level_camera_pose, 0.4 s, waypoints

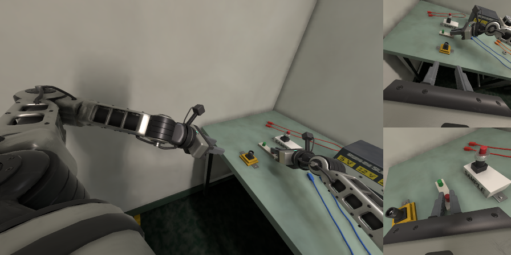R 388 425 422, -6 52 85, 100 0 7, 13. L 84 303 318, 76 57 31, 38 0 -93, 40. Base. Camera 1263, 0 58 82, 100 0 0
R597606356494552585600500507013 L521576330576557531538500407040 B500500500

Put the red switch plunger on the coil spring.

R592599354492552585599500510008
